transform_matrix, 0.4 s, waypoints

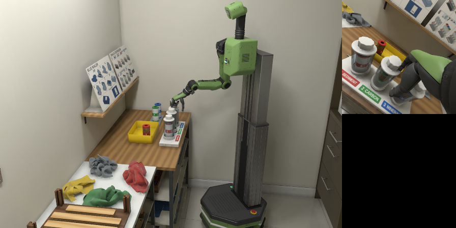R 400 -266 205, 12 2 -99, 94 -32 11, 46, tips 15 -1 124, 13 77 125, 7 43 74, -10 40 66. Base. Camera 1216 2081 1141, -29 -88 -37, -95 31 -1
matrix: 0.314 0.941 0.124 0.400 0.948 -0.319 0.017 -0.266 0.056 0.112 -0.992 0.205; gripper: 0.046; thumb: 0.015 -0.001 0.124; index: 0.013 0.077 0.125; middle: 0.007 0.043 0.074; ring: -0.010 0.040 0.066
base: 0.000 0.000 0.000

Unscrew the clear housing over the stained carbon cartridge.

matrix: 0.348 0.937 0.034 0.433 0.937 -0.349 0.002 -0.259 0.014 0.031 -0.999 0.225; gripper: 0.056; thumb: 0.015 -0.001 0.125; index: 0.012 0.097 0.124; ring: -0.010 0.040 0.065
base: 0.000 0.000 0.003
